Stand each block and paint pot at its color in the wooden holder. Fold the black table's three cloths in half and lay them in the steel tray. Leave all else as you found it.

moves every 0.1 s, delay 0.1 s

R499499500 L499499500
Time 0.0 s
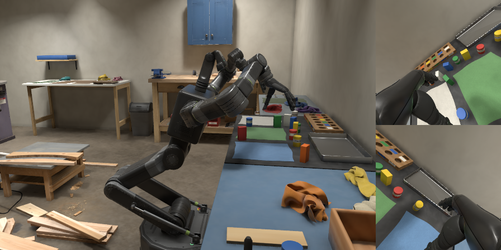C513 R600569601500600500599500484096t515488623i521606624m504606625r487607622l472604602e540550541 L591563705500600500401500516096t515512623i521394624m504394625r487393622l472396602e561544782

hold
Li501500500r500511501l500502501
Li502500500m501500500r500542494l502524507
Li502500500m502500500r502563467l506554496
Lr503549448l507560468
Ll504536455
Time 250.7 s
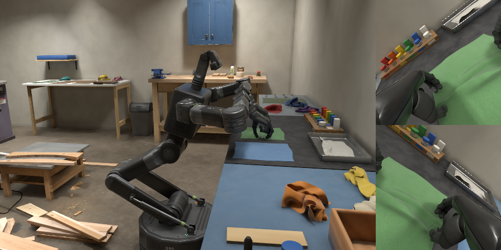C513 R592613642502600506598499482036t515523624i524577626m506572625r490540565l479539559e546574567 L601613693500600494402501518037t515478624i524425626m506426625r490460565l479460559e589564778

Rt499495501i500497499m500501501 L498504501t500504501i500503500m500501501
Rt500502500i500496499m500499500 Lt500497500m500502500
Rt501512498i500493499m500495499r500501498l500501498 Lt501487497i499507498m500506498r500500498l500500498
Rt501520495i499490498m500491497r500500497l501500497 Lt502478494i499510497m500511496r500500497
R498504500t501522494i499490498m500489497r500500497l501501497 L499503500i499509498r500500497l501500497
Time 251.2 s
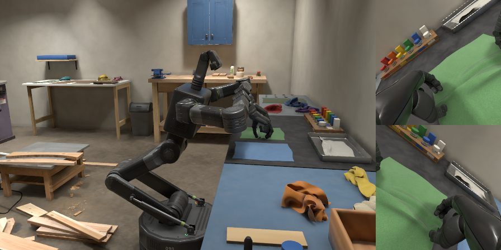C513 R591613642502600506598499483026t516527623i523567624m506569624r490540564l479539558e546574567 L600613693500600494402501518022t516471623i523434624m506432623r490460564l479460558e589564778

Rt501519495i499493499m500491498r500500497l501501497 L501502500t501483495i500506499m500507498r500500497
R499502500t501508498i500495499m500494499r500500497 L500501500t500496499i500503500m500503500r500500497l501499498
R497503500t500500501i500498500m500497500r500500497l500500498 L498502500t499503502i500500501m500500502r500500497l500500498
Rt500496502i500499501m500499501r500500497l500500498 Lt499506503i500499501m500499502r500500497l500500498
R498504501t499494502i500500501l500500498 L498503500t499507503i501498501l500500498
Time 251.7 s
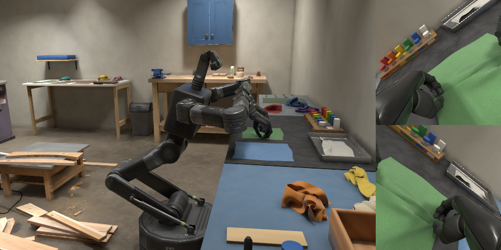C513 R592614642502600506598499482006t516541620i523562624m506562623r491540560l479540554e546574567 L601614693500600494402502518004t516458620i522439623m506439622r491460560l479460554e590564778

R498505501t499494503i500501501r499501498l500501498 Lt499505502m500499502r499499498
Rt499494502m500500501l500501499 L498504500t499505502i501498501m500498502r499498500l500499499
Rt500494502r500501500l500501500 Lt499506502l500499500
Rt499493502i501502500m500502501r500500501l500500502 Lt499507502i500497501m500497502r500500501l501500502
R498505500t499490503i501504501m500504502r500498503l501498503 Lt499510502i500495501m500495502r500500502l501502503
Rt499489503i501505501m500505502r500499506l500499504 Lt499512502i501494501m500494502r500501506l501501505
Rt499488503m500506502r500500504 Lt499513503i501494502l500500503
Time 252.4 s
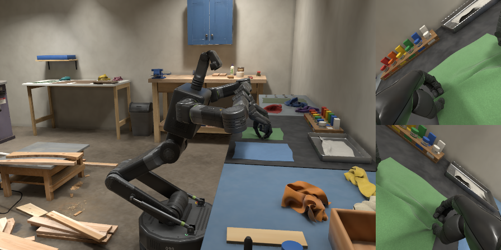C513 R592613642503600506598499482010t516538622i523563624m506562623r490540560l479540554e546574567 L601614693501600494402502518008t516462622i523439624m506438623r490459560l479460554e590564778

R498505500t499486502i500505501m500506502r500500503l500500502 Lt499514503i501494502m501493503r500500504l500500503
R498504500t499485502m500507502r500500502l500500502 L499504500t499515503i501493502m501492503r500500502
Rt499484503i500505501m500507503 L499504500t499516503i501492502m501492503
Rt499492502i501501501m500504502r500501502l500499502 Li501494501m500494503l500500501
Rt500503500i500498500m500500501r500501500l501499501 L498504501t499514503i501495501
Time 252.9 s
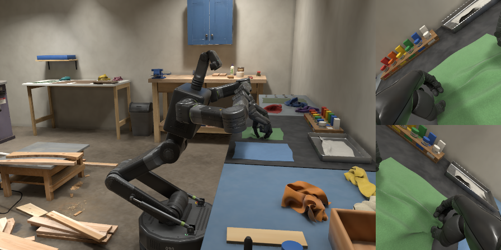C513 R592613642502600506598499482019t515531623i523566625m506564624r490540565l478540558e546574567 L601613692501600494402502518017t515468623i523435625m506435624r490460566l479461559e590564778

R498505500t501512497i499494498m500496499r500501498l501500498 L498504501t500503501i500501500m500498501
Rt501519494i499490497m500492497r500500497 L498504501t501494499i499506499m500502500r500500498l500500498
R498504500t501516495i499493498m500493498r500500497l501500497 L498503501t501487496i499510497m500505498r500500497
Rt500506498m500495499r500500497l500500498 Li499509498r500500497l501500497
R498503500r500500497l500500498 L498503501t501489497i499506498m499506498r500500497
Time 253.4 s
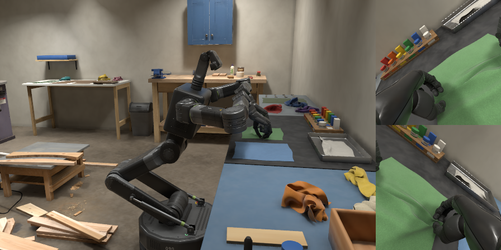C513 R592614642502600506598499482002t516542620i523559623m506560622r490540563l479539557e546574567 L601613692500600494402502518012t516464622i523438624m506436624r490460564l478461558e590564778

Rt501505499i500498500m500496500r500500497l500500498 Lt501491497i499505499m499507498r500500497l501499498
R498504500t501504499m500497500r500500497l500501498 L498503501m500507498r500500497l501499498
Rt500501500i500499500m500498500l500501498 L498504500t500494498m500505499r500500497l500500498
R498505501t500499501i500500501m500499500r500501498l500501498 Lt500499500i500503499m500503500l500500498
Rt500496502i501501501m500500501 Lt500501501i500502500m500501501r500499497l500500498
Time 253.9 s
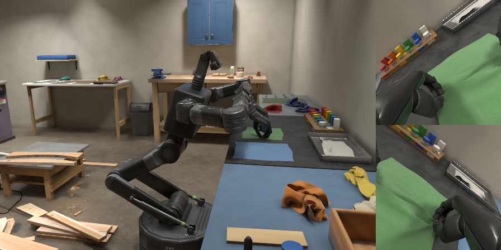C513 R592614642503600506598499482002t516542621i523558624m506560623r490540558l479541552e546574567 L601614692501600494402502518001t516457621i523441624m506440623r490460559l479460554e590564778

Rt500498502m500499501r499502499 Ll500499498
Rt500501500i500499500m500497500l500501500 Lt500499500i500503500m500502500
Rt500503499i500498499m500496499 Lt500497499i500504499m500503499r499499499l500499499
Rt501510496i499494498m499493498 Lt501490496i499507498m500507498r499498499
Rt501513495i499493498m499492497r500501499 Lt501488496i499508498
R498504500l500500499 Li499508497
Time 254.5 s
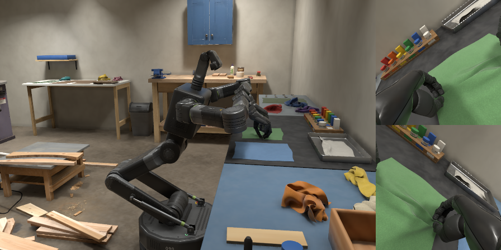C513 R592614642503600506598499482001t516542621i523557624m506559623r490542557l478542552e546574567 L601614693501600494402502518001t517457621i523442624m506441623r490458556l478458551e590564778

Ri499494498m500492498 L498504500t501488495i499508497m499508497
Rt502513495 L498504500t501487495i498509497m499509497
Ri499493498
R498505500m500492497
L498504501i499510497
R498504500t502514494i499493497
Lt501486494m500509497
hold
L497504501
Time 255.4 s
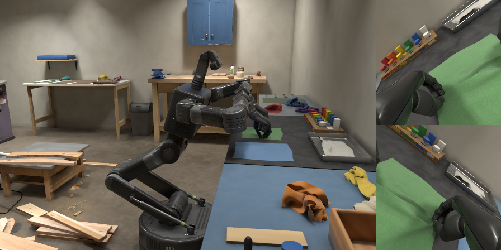C513 R592613642502600506598499482000t516543622i524556624m506557624r490543556l478542551e546574567 L601613692501600494402502518000t517457622i524443625m506442624r490457556l478458551e590564778

Lm500509496
Lt501485494i498510496
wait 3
R498502500 L498501501
R498498500 L498498501
R498493500 L499493501
R499487500 L499487501
R499482500m499493497 L499482501m500509496
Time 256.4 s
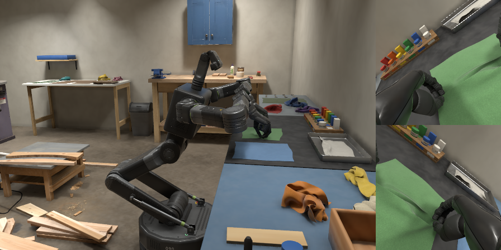C513 R592613641501600506598500482000t516544621i524557624m506556623r490543556l478542551e546574567 L601613693500600494402501518000t517457622i524443625m506443624r490457556l478458551e590564778

R499480500 L499481501
R499481500 L500481501
R500481500t501514494i498492497 L500481500m499507497
R500481500 L500480500i498510496
R500481500 L499481500
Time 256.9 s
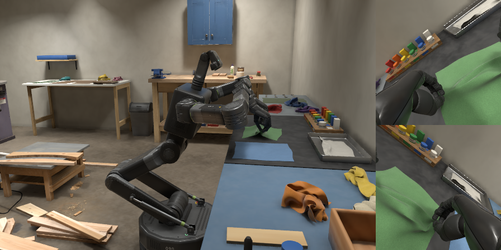C513 R592603641502600506598500482000t516544621i524557624m505554623r490543556l478542551e546568567 L601603693500600494402501518000t517456622i524443625m506445623r490457556l478458551e588559779

R499481500 L499481500t500485493
R499481501 L499481500e497489500
R499480501 L500480500
R500481500 L500481500
R499481500 L499481500
